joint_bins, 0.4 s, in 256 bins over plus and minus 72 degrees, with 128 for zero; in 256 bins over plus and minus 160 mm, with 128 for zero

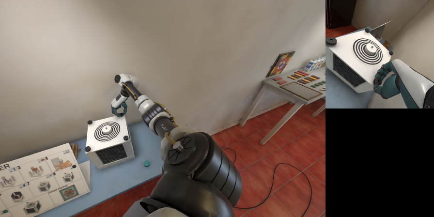R joints 45 39 53 63 -93 -72, 522 -479 225, 0 0 -100, 58 81 0, 17, tips 15 29 124, 24 61 125, 6 61 125, -9 40 59, -21 39 54. Torso joints 446. Base. Head -64 42. Camera 30 -81 795, 32 -66 -67, -90 -44 0

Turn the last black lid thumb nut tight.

102 135 164 124 153 184 6 129 134 125 127 125 127 128 125 127 128 129 126 128 129 127 128 128 128 128 128 128
